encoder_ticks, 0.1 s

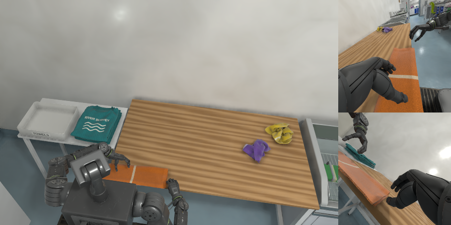R joints -20 24 -1 91 -46 26 67, 438 -242 62, 61 34 -71, 67 27 70, 22, tips 13 22 104, 18 57 105, 3 57 105, -10 57 102, -24 59 92. L joints 51 31 -75 69 106 -51 -35, 498 66 92, -38 -23 -90, -51 86 0, 66, tips 13 0 105, 18 -78 106, 3 -78 106, -10 -79 103, -23 -79 90. Torso joints 849. Base. Camera -454 -319 1651, 69 7 -72, 14 -99 3
1823,2324,2035,3089,1525,2340,2815,22,13,22,104,18,57,105,3,57,105,-10,57,102,-24,59,92,2633,2400,1189,2831,3257,1469,1655,66,13,0,105,18,-78,106,3,-78,106,-10,-79,103,-23,-79,90,849,0,0,2048

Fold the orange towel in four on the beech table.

1823,2324,2035,3089,1525,2341,2815,23,13,22,104,18,57,105,3,58,105,-10,57,102,-24,60,92,2647,2375,1173,2846,3201,1482,1589,65,13,0,105,18,-78,105,3,-78,106,-10,-80,103,-23,-79,90,849,0,0,2048
